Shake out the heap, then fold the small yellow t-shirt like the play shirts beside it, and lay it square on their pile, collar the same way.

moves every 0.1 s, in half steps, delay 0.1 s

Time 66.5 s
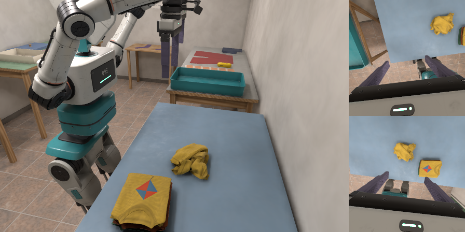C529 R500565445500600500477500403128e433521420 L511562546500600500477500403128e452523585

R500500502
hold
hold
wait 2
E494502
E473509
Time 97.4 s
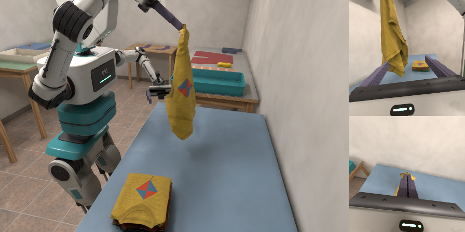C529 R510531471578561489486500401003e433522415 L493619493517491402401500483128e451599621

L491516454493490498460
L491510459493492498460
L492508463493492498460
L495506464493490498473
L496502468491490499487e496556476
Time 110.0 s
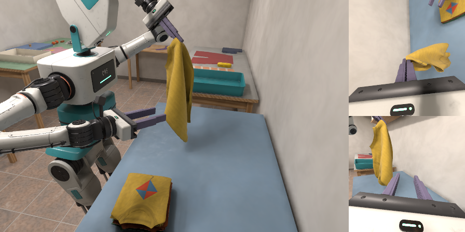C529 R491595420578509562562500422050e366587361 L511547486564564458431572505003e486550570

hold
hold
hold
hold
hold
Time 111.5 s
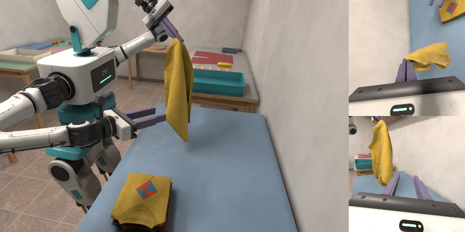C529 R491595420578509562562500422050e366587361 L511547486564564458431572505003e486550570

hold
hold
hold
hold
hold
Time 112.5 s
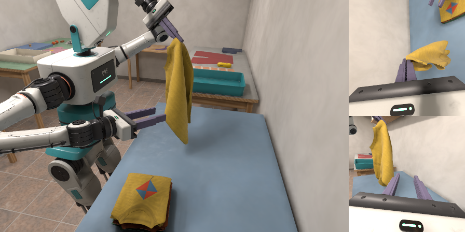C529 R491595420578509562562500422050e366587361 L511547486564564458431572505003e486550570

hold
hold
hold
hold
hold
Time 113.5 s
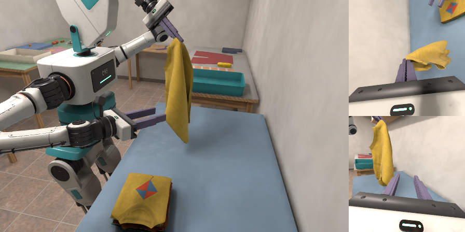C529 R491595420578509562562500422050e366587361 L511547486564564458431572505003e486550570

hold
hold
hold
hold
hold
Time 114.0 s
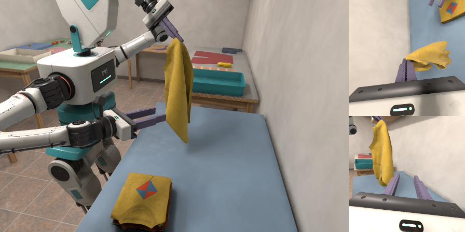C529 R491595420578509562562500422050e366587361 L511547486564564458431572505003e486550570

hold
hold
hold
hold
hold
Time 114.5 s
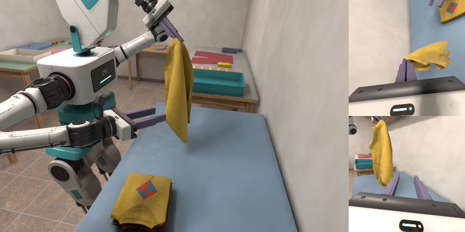C529 R491595420578509562562500422050e366587361 L511547486564564458431572505003e486550570

hold
hold
hold
L502500499496496501500
L506500500491492505500e495494510
L508500499489488506500e490488516
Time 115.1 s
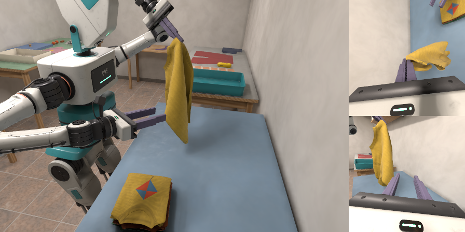C529 R491595420578509562562500422050e366587361 L511547486564564458430571502003e486550570

L509500501487486506500e493492511
L511500501485486507500e497500505
L513500500484486507500
L513500500484484507500
L513500500484482507500
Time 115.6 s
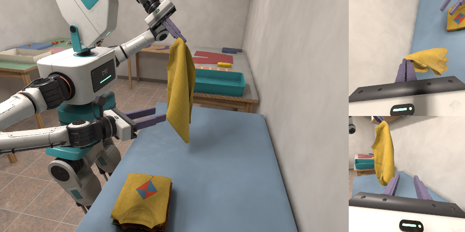C529 R491595420578509562562500422050e366587361 L515547486566563458426565481003e485549573

L515500499482480510500
L515500499480480511500
L515502501480480511500
L515500501480480509500
L515500501480478511500
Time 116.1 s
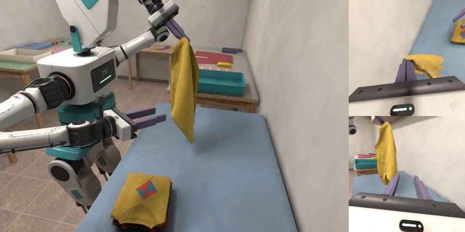C529 R491595420578509562562500422050e366587361 L518547486567562460426553459003e485550572

L515500501480478511500
L515500499480478511500
L515502499478478509500
L515502499478480509500
L515500501480480511500
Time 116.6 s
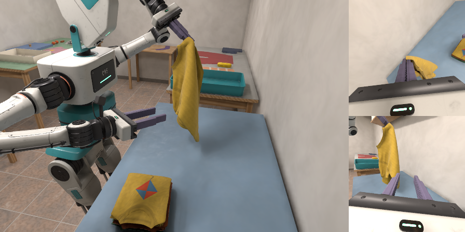C529 R491595420578509562562500422050e366587361 L522548486569561462433536435003e486551571

L515500501480480511500
L515500499482480510500
L515500499482480508500
L513500500482482508500
L511502501484482507500
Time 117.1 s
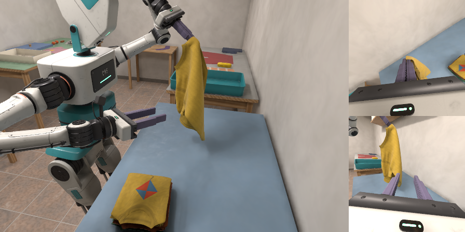C529 R491595420578509562562500422050e366587361 L527548486571561464445515418003e487553569

L511500503484484507500
L511500501485486507500
L511500501487486506500
L508502499489488506500
L508502499489490506500
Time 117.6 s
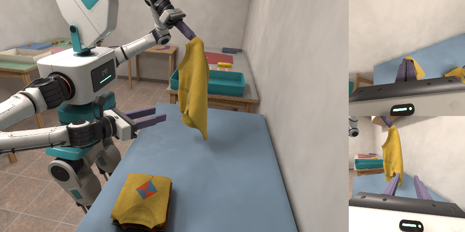C529 R491595420578509562562500422050e366587361 L530548486571561466456500410003e488554568

hold
L500498500498498501500
L500498500
hold
hold
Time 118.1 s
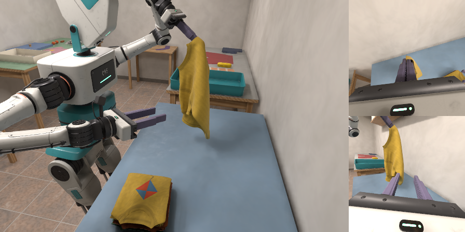C529 R491595420578509562562500422050e366587361 L530548486571561466459497409003e488554567

hold
hold
hold
hold
hold
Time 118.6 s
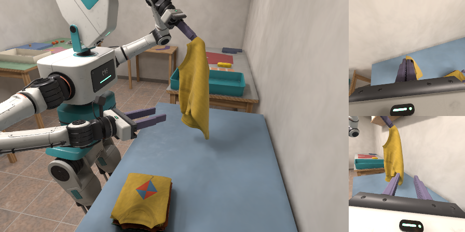C529 R491595420578509562562500422050e366587361 L530548486571561466459497409003e488554567

hold
hold
hold
hold
hold
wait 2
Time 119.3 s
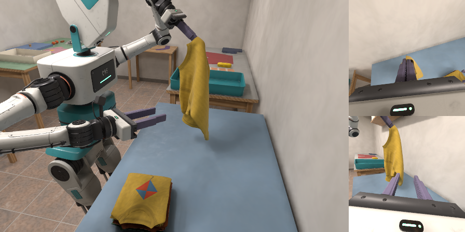C529 R491595420578509562562500422050e366587361 L530548486571561466459497409003e488554567

hold
hold
hold
hold
hold
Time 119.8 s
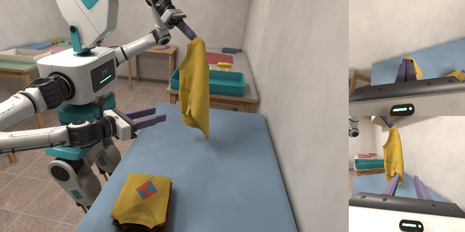C529 R491595420578509562562500422050e366587361 L530548486571561466459497409003e488554567

hold
hold
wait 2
R511510515497500505500 L502500506500494500500e496492506
R521522533492500509500 L504500513500490500500
R526526540491500511500 L508500518500488500500
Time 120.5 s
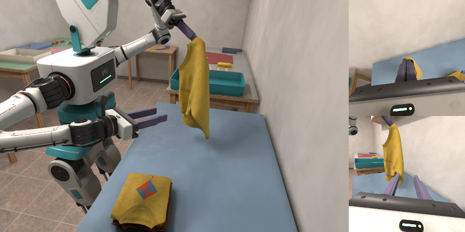C529 R494597423577513562562500422050e370586360 L531548487573561469462498407003e487552568

R523522539491500511500 L511500522500486500500e492488507
R521520537491500511500 L512498523500484500500e488480508
R521520537491500511500 L511498526498482501500e488480508
R519520540491500511500 L513500527498480501500e486478509
R517518541491500511500 L514500529500480500500e485476507
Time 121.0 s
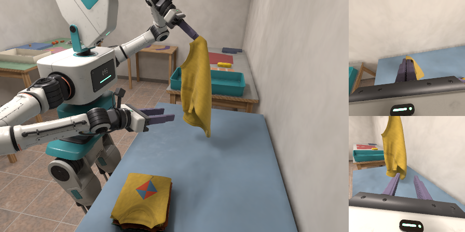C529 R499602433575525561563500422050e380584357 L534548493576561479475497403003e485549570

R517514539491502511500e554480497 L514498529500480500500e489480504
R515512539491502511497e557476500 L512500530500480500500e487480504
R514510542491500511500 L514500529500480500500e484476503
R512508542491502511497 L511500528500480500500e482476504
R511502541497504503500 L511500526500482500500e485478501
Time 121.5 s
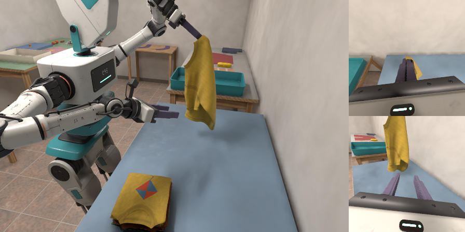C529 R504606445572538558563500422048e396580357 L538548501579562494494497400003e482543571

R512498542504506494500 L511498526500482500500e487482500
R510498545509506489500 L510498524500484500500e489484497
R509496547508506487500 L509500520500484500500e491486497
R507494546509506489500 L508500518500486500500e491486497
R505492547509506489500 L505500515502488499500e491488499
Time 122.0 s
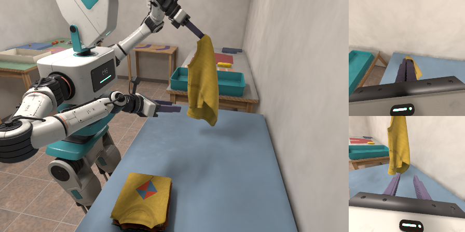C529 R506605457577531556559499419047e408582359 L540548508578562506510497401003e478539571

R503492547508504487500 L503500510
R505492547508506487500 L501500504500498500500
R503492549509506489500
R500492551509506489497 L500500500
R497492549506506487497
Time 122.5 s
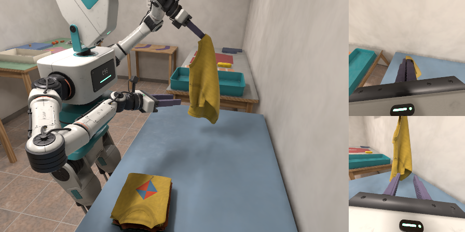C529 R507603472583517553554500416047e425596366 L541548510578562509514497401003e477537571

R496490552506506487500e554544537
R496488552508506487500e555540545
R494488552509506489500e552544550
R492486553507504489500
R491486549507504489500
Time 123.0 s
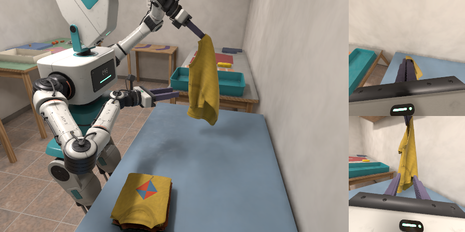C529 R506600485587505550550500413044e437606376 L541548509578562509514497401003e477537571

R493492530
R497498509501502497500
R500500500
hold
hold
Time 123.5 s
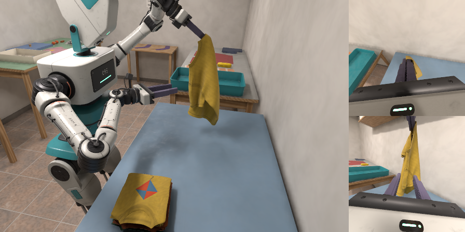C529 R505599490588500548548500412044e443612384 L541548509578562509514497401003e477537571

hold
hold
hold
hold
hold
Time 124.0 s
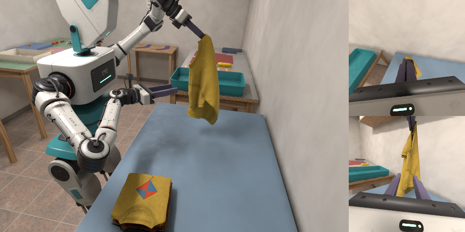C529 R505599490588500548548500412044e443612384 L541548509578562509514497401003e477537571

hold
hold
hold
hold
hold
hold
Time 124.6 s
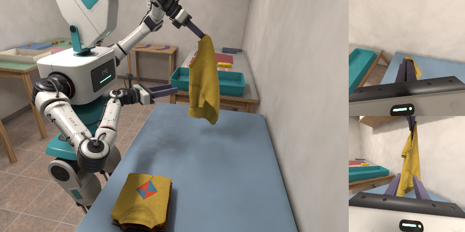C529 R505599490588500548548500412044e443612384 L541548509578562509514497401003e477537571

hold
hold
hold
hold
hold
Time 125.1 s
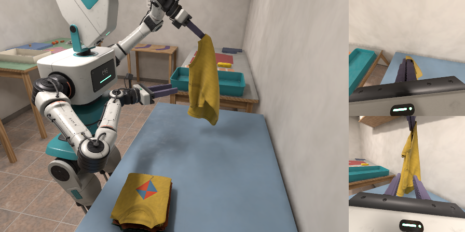C529 R505599490588500548548500412044e443612384 L541548509578562509514497401003e477537571

hold
hold
hold
hold
hold
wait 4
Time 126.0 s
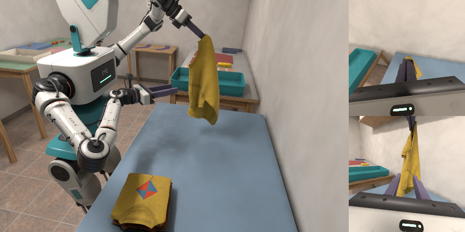C529 R505599490588500548548500412044e443612384 L541548509578562509514497401003e477537571

hold
hold
R521492512498502507500
R540482525494504513497
R547480529492506515500
R544486526492506515500e547450540
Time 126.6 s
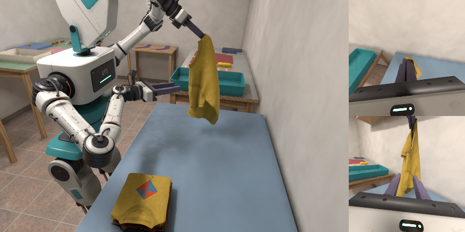C529 R510597492588505546547500411044e448608387 L541548509578562509514497401003e477537571

R538490521492506515500e539452536
R537496517492506513500
R535498518494504508500
R533500519
R530502515500500500497
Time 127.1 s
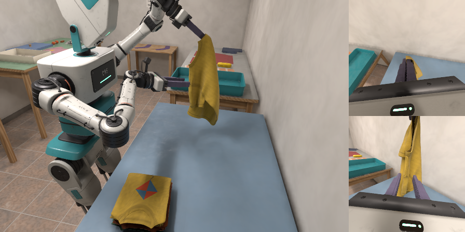C529 R521595498589519541542500409041e458598397 L541548509578562509514497401003e477537571

R530506513
R529508512
R525510511
R515508506
hold
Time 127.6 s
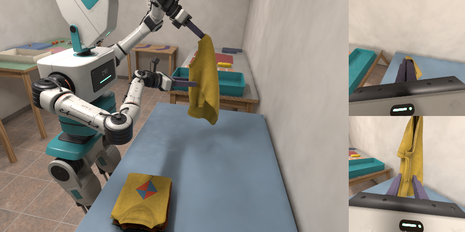C529 R529596502589519541542500409038e460599402 L541548509578562509514497401003e477537571

R500500500
hold
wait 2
R500500500500500500462
hold
hold
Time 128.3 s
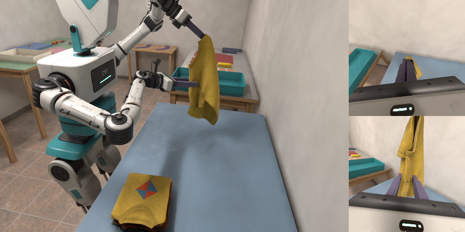C529 R529597502589519541542500409038e460599402 L541548509578562509514497401003e477537571

hold
hold
hold
hold
hold
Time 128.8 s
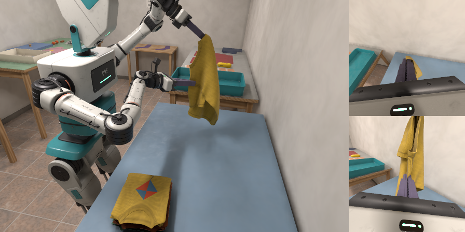C529 R529597503589519541542500409003e460599402 L541548509578562509514497401003e477537571

hold
hold
hold
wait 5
R498494492494500502500 L498500501504504499500
R496490487488500502500 L496502501510510499500
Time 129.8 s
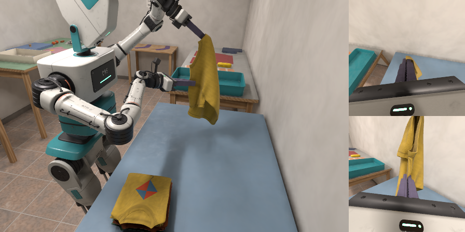C529 R529597502589519541542500409003e460598402 L541548509578562509513498401003e477537571

R495486485486498502500 L496502501515512499500
R495486485484498503500 L496502501515514499500
R496484482482500502500e500454487 L496502501516516499500
R496484480480500502500 L494504502518516498500
R493482477480500502500 L494504502518516498500
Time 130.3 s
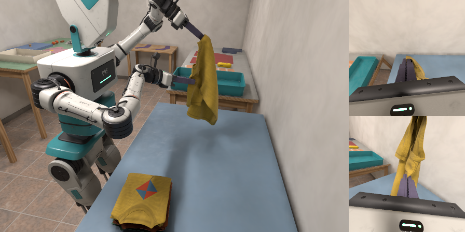C529 R528593498589526539543488410003e460590399 L540549510580560507502510400003e477538573

R493480477478498503500 L496504501520518498500
R494480477476498504500 L496504501521520500500
R494478475476498504500 L494504502523522499500e494498519
R493478473476500504500 L492504502523522499500
R491478471473500502500 L492504501523522499500
